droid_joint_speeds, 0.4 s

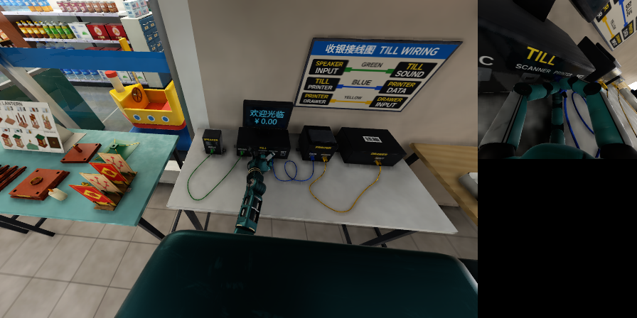R joints 102 22 71 -135 22 -135, -82 -637 860, -58 -79 -18, -81 57 12, 2, tips 0 -4 147, 10 6 151, -10 6 150. Torso joints 595. Base. Head -85 50. Camera 37 -71 1488, 6 -64 -76, -100 -9 0

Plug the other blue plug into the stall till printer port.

[0.00, 0.01, -0.02, 0.00, -0.01, 0.00, 0.94, 0.000, 0.000, 0.000, -0.002, 0.003, -0.002, 0.000, 0.000, 0.000, 0.000, 0.000, 0.000, 0.000, 0.00, 0.00]
